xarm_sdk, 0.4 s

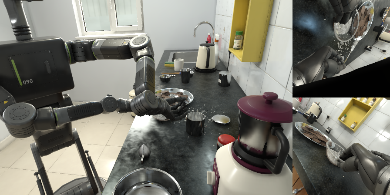R 323 404 960, 10 57 -82, 15 80 58, 0, tips 15 41 124, 20 54 126, 4 57 125, -12 63 121, -28 52 109. L 487 461 1063, 12 99 10, 37 -14 92, 0, tips 18 -41 124, 19 -54 121, 3 -48 117, -12 -73 122, -28 -75 109. Camera 980 -40 1410, -76 50 -42, 57 82 -6
right.set_servo_cartesian([323.0, 403.7, 959.8, 144.8, 0.0, 169.7])
right.set_gripper_position(0)
right.move_thumb(15.2, 40.7, 124.0)
right.move_index(19.6, 54.4, 125.6)
right.move_middle(4.4, 56.8, 125.0)
right.move_ring(-12.0, 62.7, 121.5)
right.move_little(-27.8, 52.3, 108.9)
left.set_servo_cartesian([487.0, 460.9, 1063.0, 83.7, -22.3, 175.7])
left.set_gripper_position(0)
left.move_thumb(17.8, -41.3, 124.3)
left.move_index(18.9, -54.3, 121.0)
left.move_middle(3.5, -48.0, 117.3)
left.move_ring(-12.4, -72.6, 121.6)
left.move_little(-27.9, -75.2, 109.5)

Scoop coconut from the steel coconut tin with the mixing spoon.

right.set_servo_cartesian([323.2, 404.2, 959.7, 144.7, 0.1, 169.7])
right.set_gripper_position(1)
right.move_thumb(18.2, 56.6, 117.1)
right.move_index(19.7, 40.3, 118.6)
right.move_middle(3.4, 53.8, 123.0)
right.move_ring(-13.0, 60.7, 120.5)
right.move_little(-27.8, 52.4, 108.9)
left.set_servo_cartesian([456.0, 471.0, 1054.2, 91.1, -14.1, 178.7])
left.move_thumb(17.8, -64.0, 114.0)
left.move_index(20.1, -43.5, 115.8)
left.move_middle(4.9, -41.8, 112.8)
left.move_ring(-12.2, -72.5, 121.6)
left.move_little(-27.8, -76.0, 109.4)
